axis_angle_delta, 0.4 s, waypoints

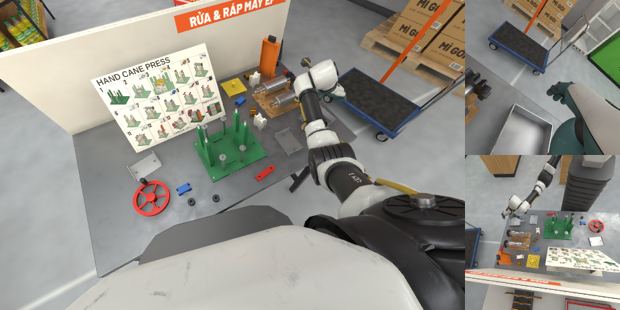R 529 -528 103, 0 -1 -100, 26 -97 1, 96, tips 15 -24 116, 21 118 117, 4 118 118, -13 119 115, -29 116 94. Base. Camera 57 -21 716, 47 -12 -88, -25 -97 0

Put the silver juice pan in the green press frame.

position: -0.1 -0.1 -7.8; rotation: 0.99 -0.13 0.00 0.5; thumb: 0.0 0.0 0.0; index: 0.0 -0.1 0.0; middle: 0.0 0.0 0.0; little: 0.1 0.1 -0.1
